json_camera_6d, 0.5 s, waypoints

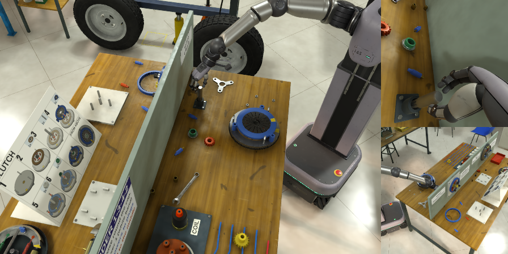R 41 -177 1597, -1 64 77, -83 42 -36, 32, tips 12 17 105, 20 61 106, 5 61 105, -8 34 54. Base. Camera 1244, 0 -63 -78
{"arm": {"position": [0.041, -0.177, 1.597], "rotation": [0.559, 0.638, -0.529, -0.829, 0.424, -0.365], "gripper": 0.032, "thumb": [0.012, 0.017, 0.105], "index": [0.020, 0.061, 0.106], "middle": [0.005, 0.061, 0.105], "ring": [-0.008, 0.034, 0.054]}, "base": [0.000, 0.000, 0.000]}

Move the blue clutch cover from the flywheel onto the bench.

{"arm": {"position": [0.041, -0.202, 1.567], "rotation": [0.559, 0.638, -0.529, -0.829, 0.424, -0.365], "gripper": 0.032, "thumb": [0.012, 0.016, 0.105], "index": [0.020, 0.061, 0.106], "middle": [0.005, 0.061, 0.105], "ring": [-0.008, 0.034, 0.055]}, "base": [0.000, 0.000, 0.000]}
